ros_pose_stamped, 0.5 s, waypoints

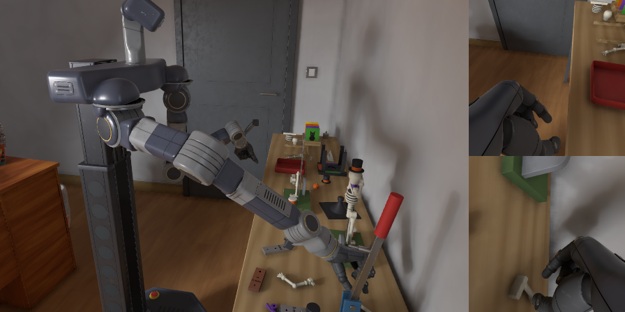R 724 -280 47, 44 -41 -80, 68 74 0, 13, tips 15 27 124, 16 66 126, 6 43 74, -10 40 66, -21 39 60. L 367 437 106, 55 16 -82, 45 -88 13, 11, tips 15 -28 124, 15 -65 126, 6 -43 74, -10 -40 66, -21 -38 59. Base. Camera 520 -967 648, -16 92 -35, 98 18 1
right_pose: {position: {x: 0.7244, y: -0.2795, z: 0.0475}, orientation: {x: 0.344, y: 0.883, z: -0.116, w: 0.296}}
right_gripper: {position: 0.0126}
right_thumb: {thumb_x: 0.0152, thumb_y: 0.0271, thumb_z: 0.1245}
right_index: {index_x: 0.0156, index_y: 0.0661, index_z: 0.1257}
right_middle: {middle_x: 0.0063, middle_y: 0.0432, middle_z: 0.0744}
right_ring: {ring_x: -0.0097, ring_y: 0.0400, ring_z: 0.0663}
right_little: {little_x: -0.0213, little_y: 0.0389, little_z: 0.0599}
left_pose: {position: {x: 0.3668, y: 0.4365, z: 0.1057}, orientation: {x: -0.923, y: -0.242, z: -0.300, w: 0.007}}
left_gripper: {position: 0.0109}
left_thumb: {thumb_x: 0.0151, thumb_y: -0.0283, thumb_z: 0.1244}
left_index: {index_x: 0.0152, index_y: -0.0652, index_z: 0.1258}
left_middle: {middle_x: 0.0062, middle_y: -0.0431, middle_z: 0.0738}
left_ring: {ring_x: -0.0099, ring_y: -0.0400, ring_z: 0.0657}
left_little: {little_x: -0.0213, little_y: -0.0385, little_z: 0.0592}
base: {forward: 0.0000, left: 0.0000, turn_left: 0.000}

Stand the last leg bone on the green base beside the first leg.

right_pose: {position: {x: 0.7427, y: -0.2985, z: 0.0134}, orientation: {x: 0.346, y: 0.883, z: -0.112, w: 0.297}}
right_gripper: {position: 0.0125}
right_thumb: {thumb_x: 0.0153, thumb_y: 0.0271, thumb_z: 0.1245}
right_index: {index_x: 0.0155, index_y: 0.0661, index_z: 0.1257}
right_middle: {middle_x: 0.0063, middle_y: 0.0433, middle_z: 0.0746}
right_ring: {ring_x: -0.0097, ring_y: 0.0400, ring_z: 0.0666}
right_little: {little_x: -0.0211, little_y: 0.0389, little_z: 0.0600}
left_pose: {position: {x: 0.3667, y: 0.4365, z: 0.1058}, orientation: {x: -0.923, y: -0.242, z: -0.300, w: 0.007}}
left_gripper: {position: 0.0111}
left_thumb: {thumb_x: 0.0152, thumb_y: -0.0278, thumb_z: 0.1243}
left_index: {index_x: 0.0158, index_y: -0.0653, index_z: 0.1258}
left_middle: {middle_x: 0.0061, middle_y: -0.0433, middle_z: 0.0737}
left_little: {little_x: -0.0207, little_y: -0.0387, little_z: 0.0586}
